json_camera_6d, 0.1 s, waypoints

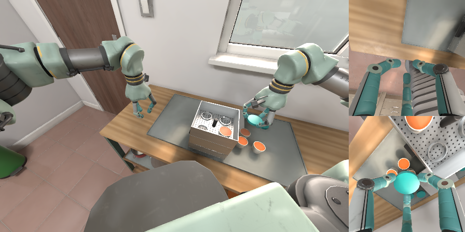R 349 12 500, 0 69 73, 7 -73 68, 55, tips 0 -35 146, 30 18 147, -31 18 146. L -138 -20 521, 0 69 72, 95 -22 21, 31, tips 0 23 146, 21 -12 147, -20 -12 146. Base. Camera 1298, 0 -69 -73
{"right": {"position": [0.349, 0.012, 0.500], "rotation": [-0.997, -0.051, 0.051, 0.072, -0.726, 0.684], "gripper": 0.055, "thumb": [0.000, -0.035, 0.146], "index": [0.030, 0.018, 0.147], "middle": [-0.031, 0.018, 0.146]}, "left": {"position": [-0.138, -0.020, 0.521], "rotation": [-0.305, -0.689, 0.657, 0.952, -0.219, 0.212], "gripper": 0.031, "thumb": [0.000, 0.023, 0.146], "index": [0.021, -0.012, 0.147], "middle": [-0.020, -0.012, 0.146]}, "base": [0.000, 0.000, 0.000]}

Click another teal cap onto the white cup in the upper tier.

{"right": {"position": [0.317, 0.012, 0.490], "rotation": [-0.999, 0.038, -0.037, -0.053, -0.722, 0.690], "gripper": 0.041, "thumb": [0.000, -0.031, 0.145], "index": [0.025, 0.015, 0.145], "middle": [-0.026, 0.015, 0.145]}, "left": {"position": [-0.138, -0.020, 0.521], "rotation": [-0.315, -0.694, 0.647, 0.949, -0.229, 0.216], "gripper": 0.030, "thumb": [0.000, 0.023, 0.146], "index": [0.021, -0.012, 0.146], "middle": [-0.020, -0.011, 0.146]}, "base": [0.000, 0.000, 0.000]}
